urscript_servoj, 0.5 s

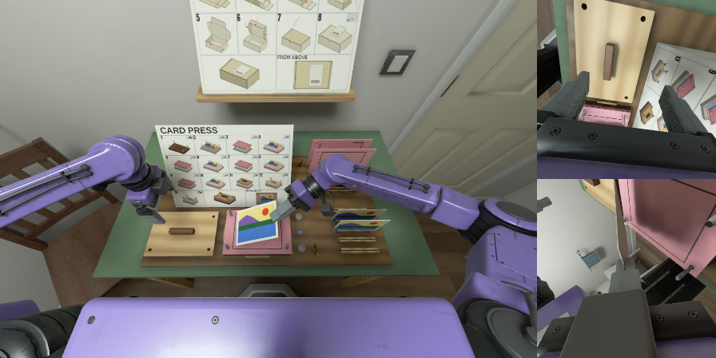R joints 61 50 95 110 -34 -68 39, 347 -20 148, -43 75 -50, 5 -53 -84, 0. L joints 100 83 73 132 -62 -102 -10, 375 300 176, 0 0 -100, 100 0 0, 94. Torso joints 821. Base. Head 0 57. Camera 120 1 703, 54 0 -84, 0 -100 0
servoj([1.0708, 0.8812, 1.6613, 1.9275, -0.5954, -1.1935, 0.6833]) # right
rq_move(255) # right
servoj([1.7497, 1.4492, 1.2816, 2.3029, -1.0767, -1.7781, -0.1675]) # left
rq_move(0) # left
set_torso([0.821])
set_base([0.000, 0.000, 0.0000])
set_head([0.0009, 1.0000])

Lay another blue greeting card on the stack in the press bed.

servoj([1.0826, 0.8330, 1.6148, 1.8967, -0.6372, -1.1516, 0.7446]) # right
servoj([1.7489, 1.4504, 1.2815, 2.3024, -1.0770, -1.7769, -0.1698]) # left
set_base([0.000, 0.000, 0.0001])
